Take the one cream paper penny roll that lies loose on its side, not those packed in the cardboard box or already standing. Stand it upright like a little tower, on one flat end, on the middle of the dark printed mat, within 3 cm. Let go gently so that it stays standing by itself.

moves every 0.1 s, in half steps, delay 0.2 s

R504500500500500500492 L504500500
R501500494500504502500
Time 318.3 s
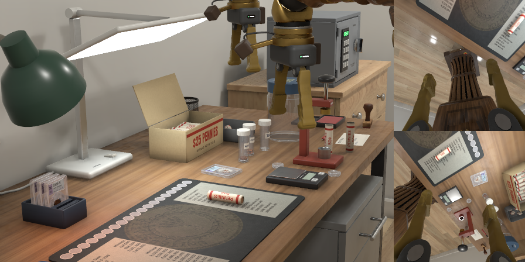C513 R525547609500600500472500596100e589461575 L538557522500600500472500596100e586497462

R496506482501512506484
R492516465501520512500
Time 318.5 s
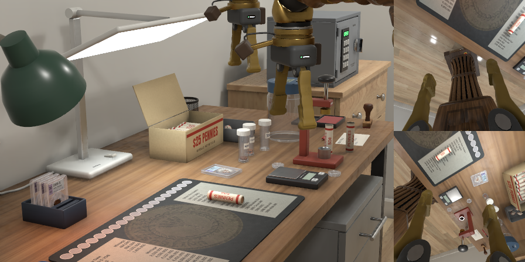C513 R525547609500600500472500596092e589461574 L538557522500600500472500596100e586497461

R488528449502528518491
R485544439502532520500e482528452
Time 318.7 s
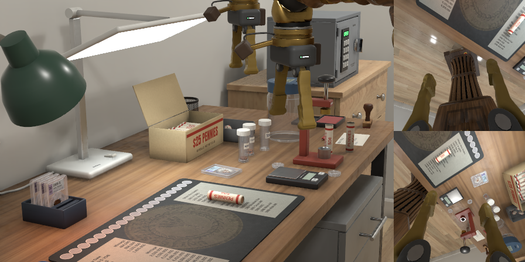C513 R524548606497600500477499597083e589461572 L538557522500600500472500596100e586497461

R482560434503536522491e478524468
R480576432503538522500e472520483
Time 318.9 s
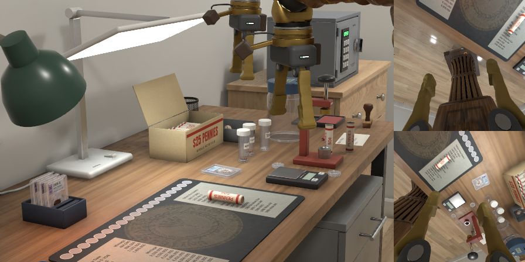C513 R523552601491600502487497599075e590462568 L538557522500600500472500596100e586497461

R480586432501540524491e461522493 L504498502
R482596434501538524500e449530492
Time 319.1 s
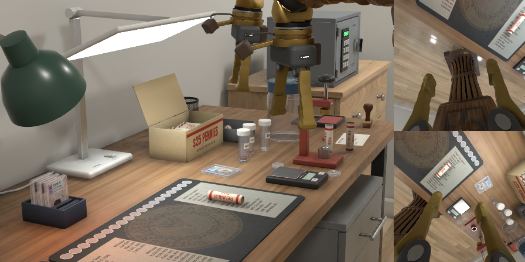C513 R521556597487599503495496600066e591463566 L538557521500600500472500596100e586497462

R484602437501538524492e437546479
R485610445501538524500
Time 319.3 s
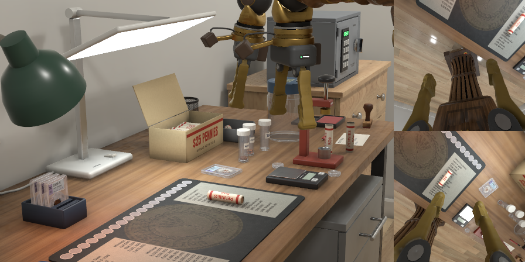C513 R519566589480598507510495599058e589464566 L538557522500600500472500596100e586497461

R488614453501538522500
R491612463501536522500
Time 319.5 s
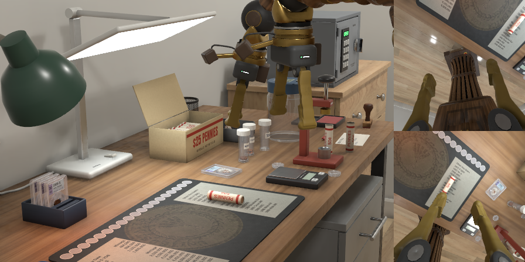C513 R517576584474596510522496597050e585467564 L538557522500600500472500596100e586497461

R495606474502534520500
R498590486502530518500
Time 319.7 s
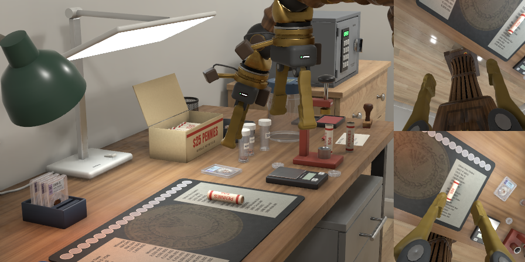C513 R516586580469594514533497594050e580472561 L538557522500600500472500596100e586497461

R501572494502524514500
R502546500501516510500
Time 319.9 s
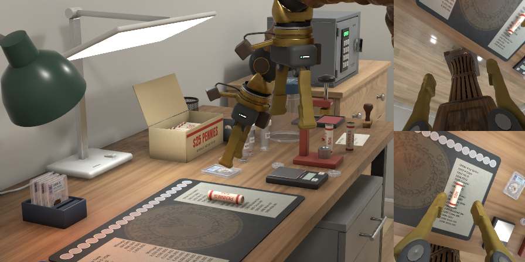C513 R515594579466592518542498591050e575477558 L538557522500600500472500596100e586497461

hold
hold
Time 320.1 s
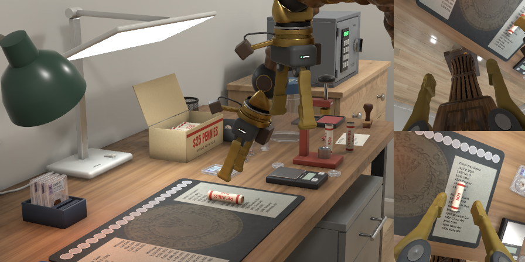C513 R515598578464591520546499589050e573479558 L538557522500600500472500596100e586497461

hold
hold
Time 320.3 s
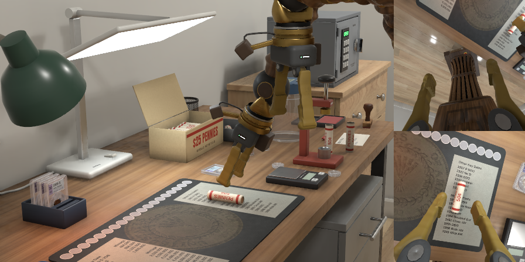C513 R515600578463591521548499588050e571481557 L538557522500600500472500596100e586497461

hold
R505500505
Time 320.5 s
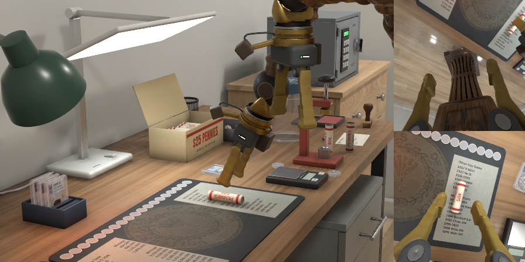C513 R515600578463591521548499588050e571481558 L538557522500600500472500596100e586497461

R507500507
hold
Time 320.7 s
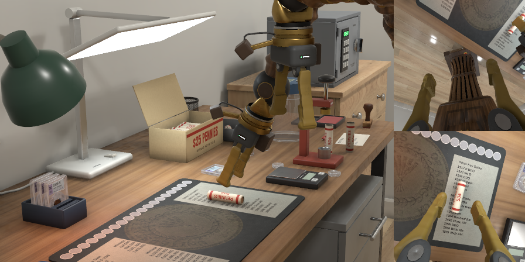C513 R515600578463591521548499588050e571481558 L538557522500600500472500596100e586497461

hold
hold
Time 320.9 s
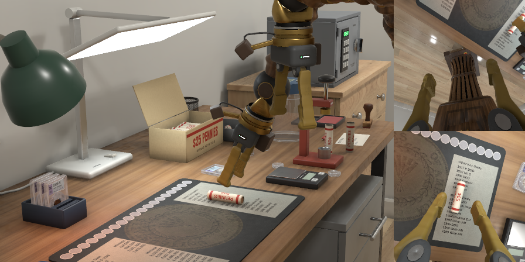C513 R515600578463591521548499588050e571481558 L538557522500600500472500596100e586497461

R504514503
R504532503
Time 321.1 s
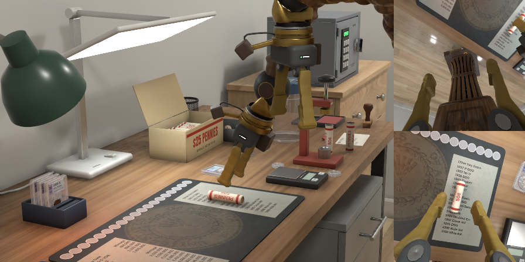C513 R515600578463591521548499588050e571481558 L538557522500600500472500596100e586497461

R504546503
R502548504
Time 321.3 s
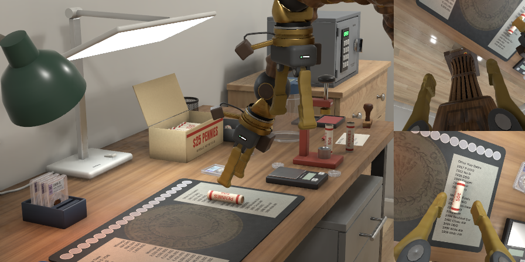C513 R516602578463591521548499588050e569482559 L538557522500600500472500596100e586497461

R504542503
R504532503
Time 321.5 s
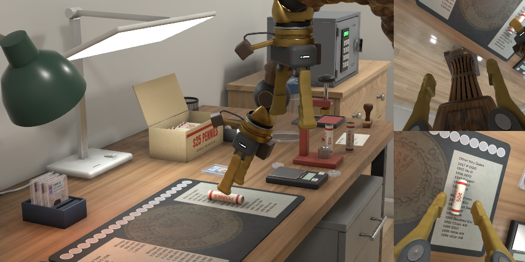C513 R515607578463591521548499588050e566485560 L538557522500600500472500596100e586497461

R505520505
R505512505
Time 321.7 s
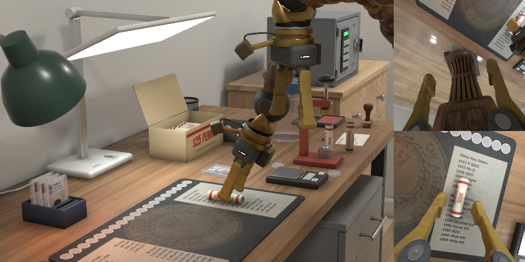C513 R515610578463591521548499588050e564487561 L538557522500600500472500596100e586497461

hold
hold
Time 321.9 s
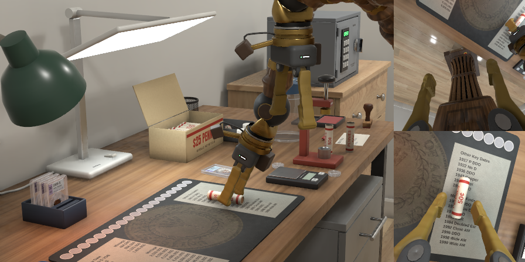C513 R515611578463591521548499588050e563488562 L538557522500600500472500596100e586497461

hold
R505500505500500500460
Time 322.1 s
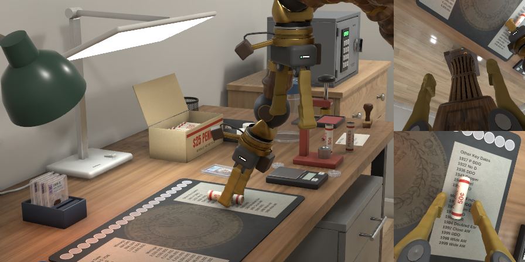C513 R515611578463591521548499588050e562488562 L538557522500600500472500596100e586497461

R505500505500500500460
R505500505500502500462
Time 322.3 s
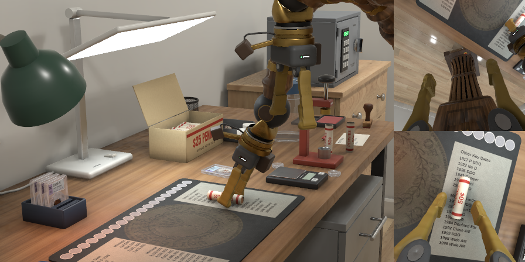C513 R515611578463591521548499588047e562488562 L538557522500600500472500596100e586497461

hold
hold
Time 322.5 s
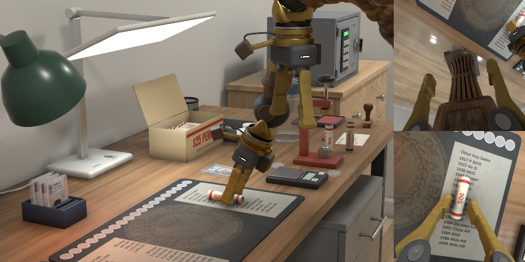C513 R515611578463591521548499588019e562488562 L538557522500600500472500596100e586497461

hold
R504498503
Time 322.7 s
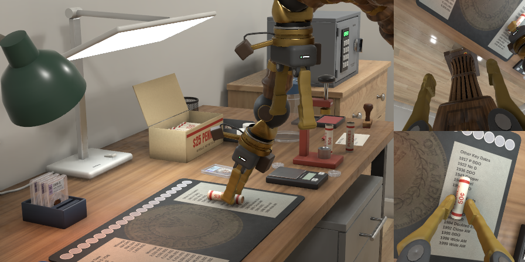C513 R515611578464591521549499587019e562489562 L538557522500600500472500596100e586497461

R504490503498500500500
R504480503496502500500
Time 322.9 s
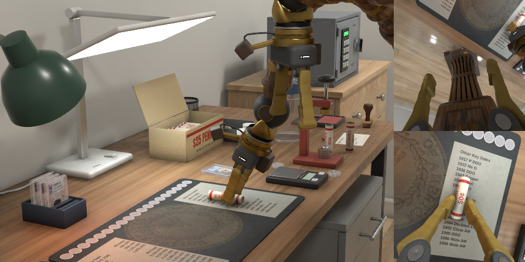C513 R515611578464591521549499587019e562489562 L538557522500600500472500596100e586497461

R502464502489506495500
R500452498483510490500
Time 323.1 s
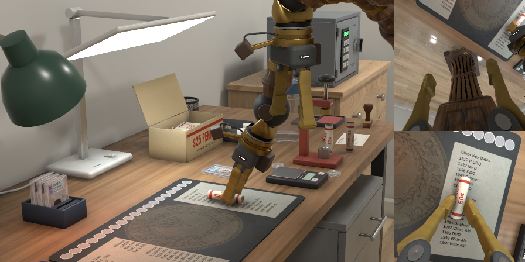C513 R515610578464591520549500587019e563487563 L538557522500600500472500596100e586497461

R498450496480512486500
R497460494480512488500
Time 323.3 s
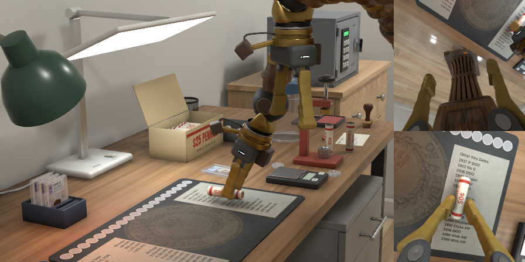C513 R515606578466593517551503586019e565484564 L538557522500600500472500596100e586497461

R500476496487508492500
R502488500
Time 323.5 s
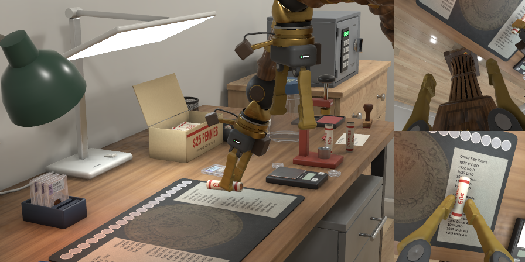C513 R515603577471595512554506584019e567481564 L538557522500600500472500596100e586497461

hold
hold
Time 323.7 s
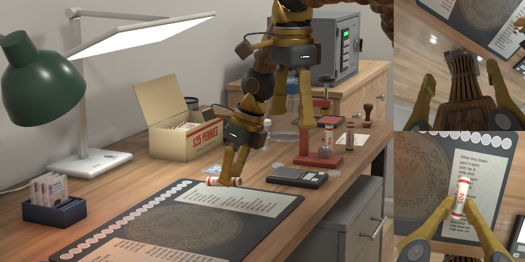C513 R514601577473596510555507583019e568481564 L538557522500600500472500596100e586497461

hold
R502496500494506497500
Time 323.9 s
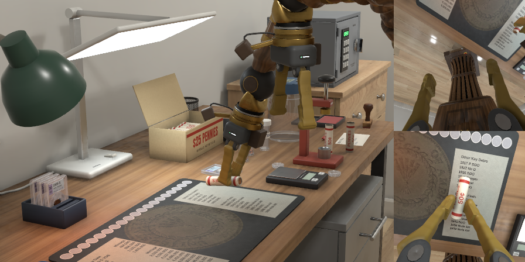C513 R514601577473596510555507583019e568481564 L538557522500600500472500596100e586497461

R500494498485510494500
R495490495478514489500
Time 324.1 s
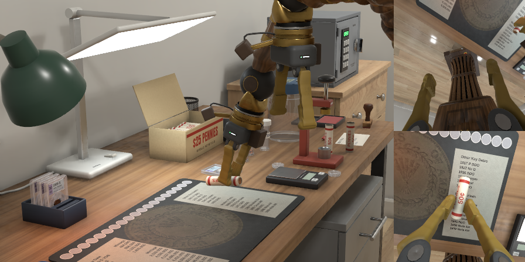C513 R514601576473596509556508582019e568481564 L538557522500600500472500596100e586497461

R493486491472516485500
R490484485468518482500
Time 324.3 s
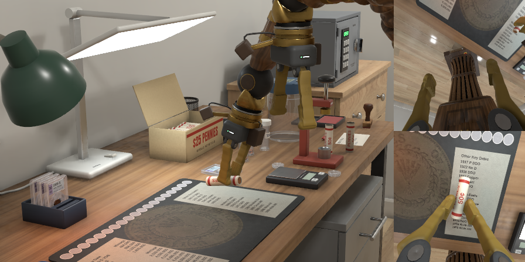C513 R514600576477597505560511580019e567480566 L538557522500600500472500596100e586497461

R487484479465520480500
R485486478465520480500e463538515
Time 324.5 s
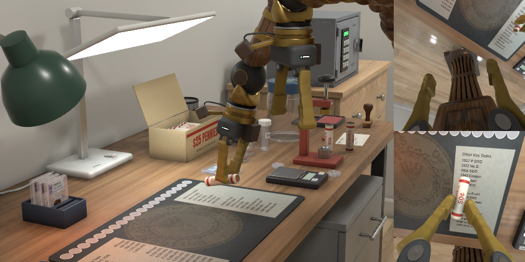C513 R513599574482598497564514575019e566480568 L538557522500600500472500596100e586497461

R483486474465520480500
R482486472465520480500
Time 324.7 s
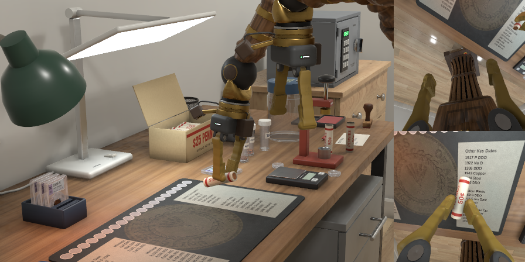C513 R511598572488598487570518569019e564481571 L538557522500600500472500596100e586497461

R480484470463520478500
R480486470463520478500
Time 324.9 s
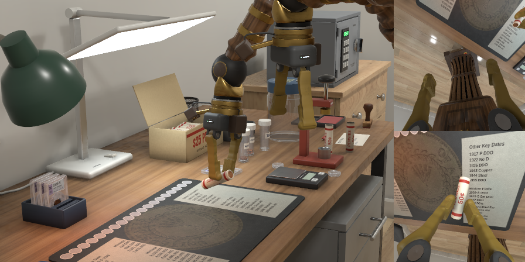C513 R509597570493597478575520563019e562482573 L538557522500600500472500596100e586497461

R478486468463522480500
R478488468465522480500
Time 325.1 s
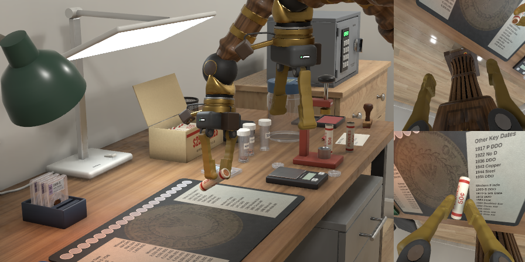C513 R507596567498595468580521556019e560484577 L538557522500600500472500596100e586497461

R478488466465522480500
R478490468465520480500
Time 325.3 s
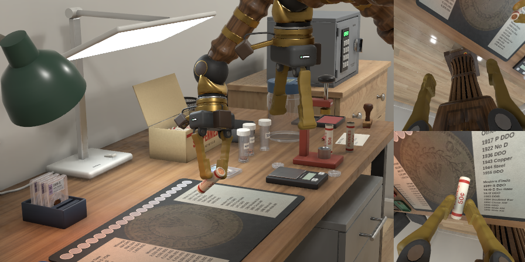C513 R505595564501591458585522549019e557486581 L538557522500600500472500596100e586497461

R478492468463520480500
R478494468463520480500
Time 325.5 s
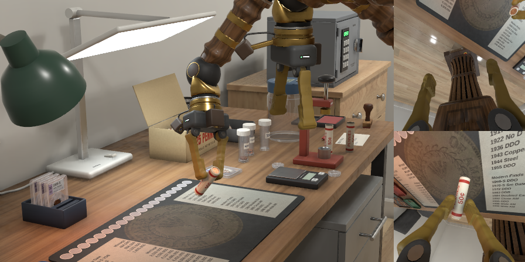C513 R503595561504586449589521541019e555489584 L538557522500600500472500596100e586497461

R480498470463520480500
R481502472465522478500
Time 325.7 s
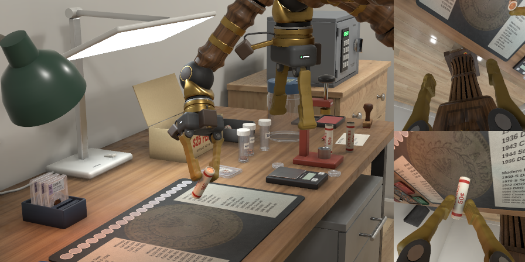C513 R501594558506580440592519534019e552493588 L538557522500600500472500596100e586497461

R481508476465522478500e462588523
R483512476465522480500
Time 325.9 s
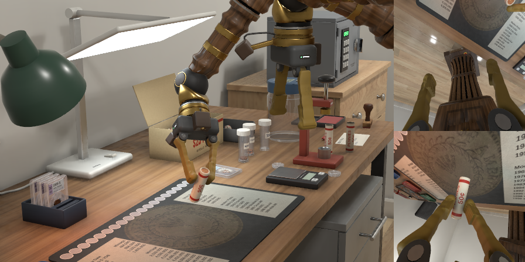C513 R499595556507572431595516526019e550497591 L538557522500600500472500596100e586497461

R485516480463520480500
R488516483466520482500
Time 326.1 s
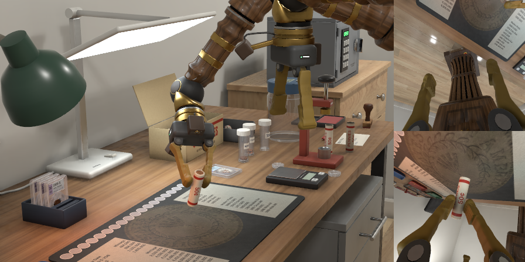C513 R497595554507567426597513520019e548500593 L538557522500600500472500596100e586497461

R490516487468520482500
R495516491472518485500
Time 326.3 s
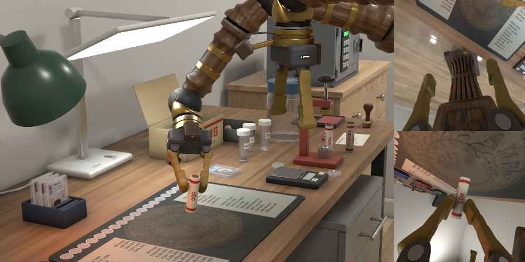C513 R495597552506556417599508512019e545508597 L538557522500600500472500596100e586497461

R497516494478514487500
R500512498
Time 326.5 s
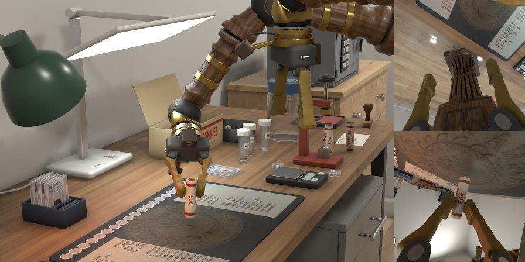C513 R494599551503548412600503506019e544513600 L538557522500600500472500596100e586497461

R502508502494504497500
R504506502
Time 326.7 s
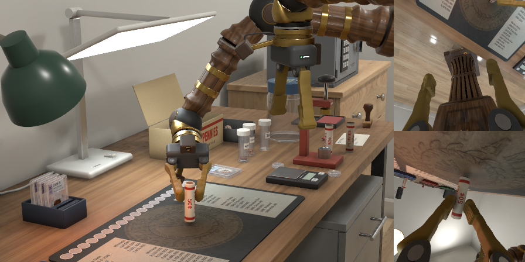C513 R494601550502543410600500503019e544516601 L538557522500600500472500596100e586497461

hold
R504502502
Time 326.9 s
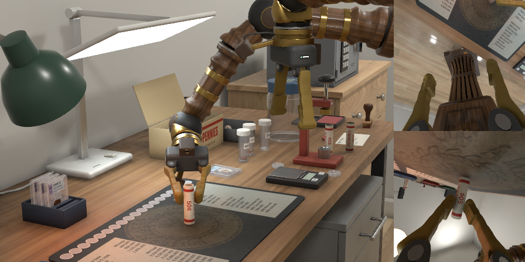C513 R494601550502542409600500502019e543517602 L538557522500600500472500596100e586497461

hold
hold
